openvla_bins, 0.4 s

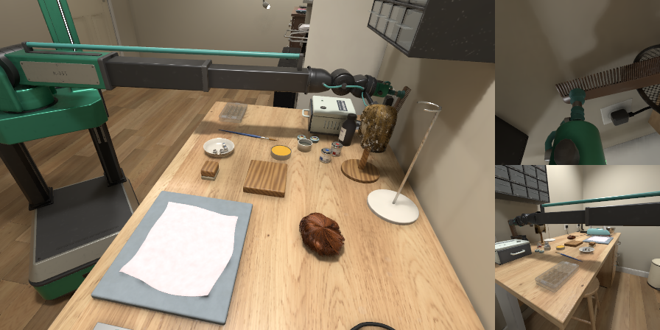R 473 -215 792, 98 19 3, -16 75 64, 0. Camera 1190, 3 -81 -58

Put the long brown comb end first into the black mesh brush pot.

128 147 142 129 127 130 0
